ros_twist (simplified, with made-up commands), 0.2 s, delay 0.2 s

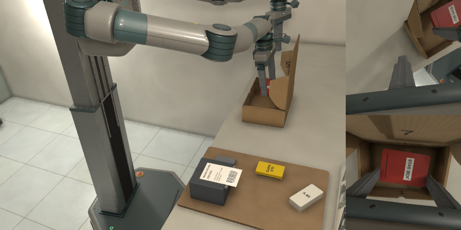R 638 119 112, 14 -1 -99, -20 -98 -2, 112. L 661 312 194, 6 -12 -99, -52 -85 7, 0. Base. Camera 678 -1174 843, -29 78 -55, 96 28 -10

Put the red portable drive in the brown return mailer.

right_twist: {linear: {x: 0.033, y: 0.038, z: -0.087}, angular: {x: 0.03, y: -0.01, z: 0.11}}
right_gripper: {position: 0.104}
left_twist: {linear: {x: 0.000, y: 0.002, z: 0.000}, angular: {x: 0.00, y: 0.00, z: 0.00}}
left_gripper: {position: 0.000}
cmd_vel: {linear: {x: 0.000, y: 0.000}, angular: {z: 0.00}}
